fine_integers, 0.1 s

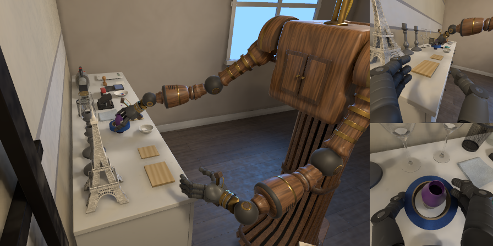R 728 -635 62, 64 -42 -64, -43 -89 15, 92, tips 0 -61 144, 23 49 147, 0 48 146, -23 59 145. L 596 -23 102, 29 -96 0, -96 -29 0, 84, tips 0 52 145, 23 -50 147, 0 -50 147, -23 -50 147. Camera 970 587 707, -42 -78 -47, -89 46 3
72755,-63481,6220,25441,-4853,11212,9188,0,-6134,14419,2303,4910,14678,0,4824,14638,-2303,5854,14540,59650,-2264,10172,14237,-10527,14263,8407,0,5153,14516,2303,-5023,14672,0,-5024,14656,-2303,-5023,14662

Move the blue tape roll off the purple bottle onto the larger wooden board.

72698,-63443,9565,25444,-4839,11211,8811,0,-5718,14484,2303,4950,14676,0,4924,14638,-2303,5026,14628,59622,-2248,10188,14236,-10527,14266,8434,0,5193,14512,2303,-5010,14642,0,-5011,14626,-2303,-5009,14632
